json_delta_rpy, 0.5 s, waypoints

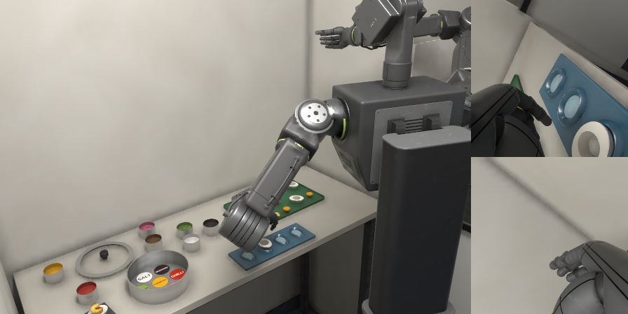R 502 17 655, 51 86 -2, 83 -50 -25, 81, tips 13 -10 103, 18 89 104, 3 90 105, -11 90 102, -24 88 86. L 281 286 68, 32 12 -94, -37 93 -1, 34, tips 13 -8 104, 13 -71 106, 5 -37 62, -8 -34 55, -18 -32 49. Base. Camera -883 573 871, 90 -16 -40, -20 -98 -6

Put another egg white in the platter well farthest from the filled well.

{"right": {"position": {"x": 0.9, "y": -0.5, "z": -0.2}, "rotation": {"roll": 0.1, "pitch": -0.1, "yaw": 0.0}}, "left": {"position": {"x": 112.5, "y": -67.4, "z": 20.8}, "rotation": {"roll": 0.5, "pitch": -0.7, "yaw": 4.8}, "thumb": {"thumb_x": 0.2, "thumb_y": -0.4, "thumb_z": 0.0}, "index": {"index_x": 0.1, "index_y": 0.2, "index_z": 0.0}, "middle": {"middle_x": 0.0, "middle_y": -0.1, "middle_z": 0.3}, "ring": {"ring_x": 0.0, "ring_y": 0.0, "ring_z": 0.6}, "little": {"little_x": 0.0, "little_y": 0.0, "little_z": 1.0}}, "base": {"forward": 0.1, "left": -0.1, "turn_left": 0.0}}
